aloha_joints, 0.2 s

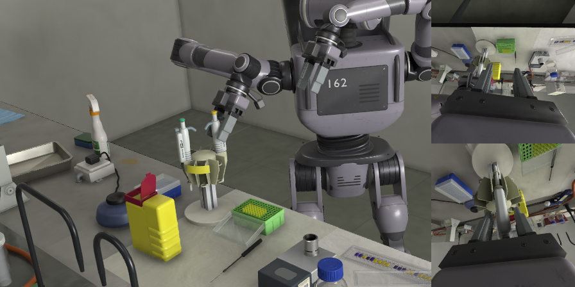R joints -24 117 40 119 -100 92 -83, 426 -423 238, 39 -48 -78, 80 60 3, 46. L joints 146 -4 -104 81 -47 56 -156, 371 -158 336, 33 -44 -83, 83 56 3, 44. Torso joints 391. Camera 2086 -325 912, -92 -6 -39, -2 99 -10
[2.541, -0.071, -1.817, 1.412, -0.815, 0.974, -2.727, 0.47, -0.426, 2.050, 0.702, 2.078, -1.751, 1.607, -1.440, 0.49, 0.391]

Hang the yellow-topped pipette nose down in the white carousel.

[2.542, -0.070, -1.817, 1.414, -0.815, 0.973, -2.726, 0.47, -0.387, 2.073, 0.727, 2.090, -1.697, 1.644, -1.433, 0.49, 0.391]
